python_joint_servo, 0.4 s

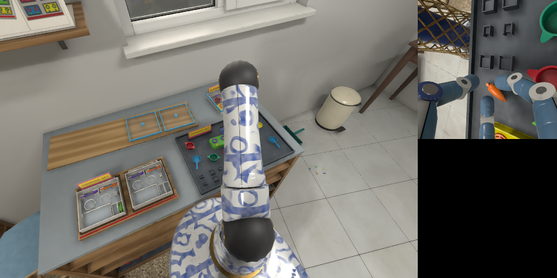R joints 22 55 -17 90 13 75 -12, 360 -199 60, -50 35 -79, 67 -43 -61, 23, tips 0 -20 146, 16 10 147, -17 10 147. Torso joints 514. Base. Camera 7 118 781, 55 -27 -79, -44 -90 0
arm.servo_j([0.389, 0.952, -0.295, 1.575, 0.225, 1.317, -0.202])
arm.gripper.move(0.023)
arm.move_thumb(0.000, -0.020, 0.146)
arm.move_index(0.016, 0.010, 0.147)
arm.move_middle(-0.017, 0.010, 0.147)
torso.move(0.514)
base.move(0.000, 0.000, 0.000)

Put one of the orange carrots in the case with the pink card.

arm.servo_j([0.406, 0.971, -0.298, 1.574, 0.215, 1.296, -0.225])
arm.move_thumb(0.000, -0.019, 0.147)
arm.move_index(0.017, 0.010, 0.147)
